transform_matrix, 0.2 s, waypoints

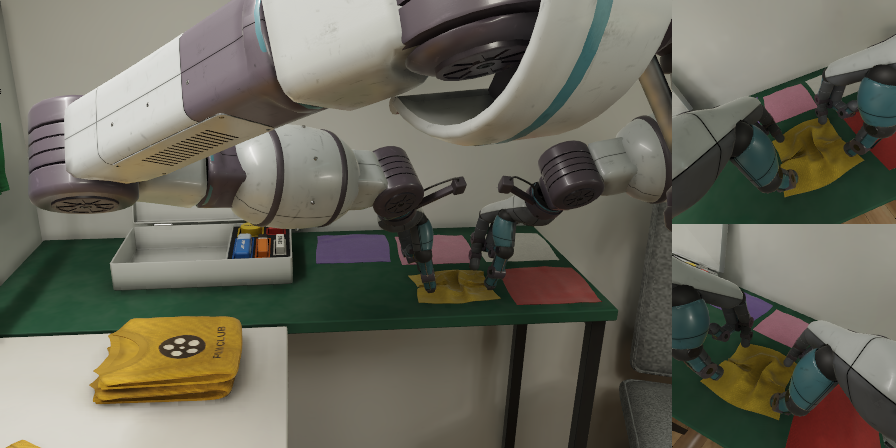R 507 -211 32, 9 26 -96, 96 -29 1, 35, tips 21 20 153, 21 96 155, 8 54 93. L 544 -109 33, -10 -26 -96, -92 39 -1, 36, tips 21 -19 153, 22 -97 155, 9 -54 93. Base. Camera -345 500 519, 84 -41 -35, -44 -90 -1
right matrix: 0.276 0.957 0.089 0.507 0.922 -0.290 0.255 -0.211 0.270 0.012 -0.963 0.032; gripper: 0.035; thumb: 0.021 0.020 0.153; index: 0.021 0.096 0.155; middle: 0.008 0.054 0.093
left matrix: -0.374 -0.922 -0.098 0.544 -0.884 0.386 -0.263 -0.109 0.280 -0.011 -0.960 0.033; gripper: 0.036; thumb: 0.021 -0.019 0.153; index: 0.022 -0.097 0.155; middle: 0.009 -0.054 0.093
base: 0.000 0.000 0.000

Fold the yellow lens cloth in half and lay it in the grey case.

right matrix: 0.268 0.960 0.080 0.509 0.926 -0.280 0.253 -0.211 0.266 0.006 -0.964 0.032; thumb: 0.021 0.019 0.153
left matrix: -0.365 -0.926 -0.098 0.544 -0.889 0.378 -0.258 -0.109 0.276 -0.007 -0.961 0.032; gripper: 0.035; thumb: 0.021 -0.020 0.153; index: 0.022 -0.096 0.155; middle: 0.009 -0.054 0.092
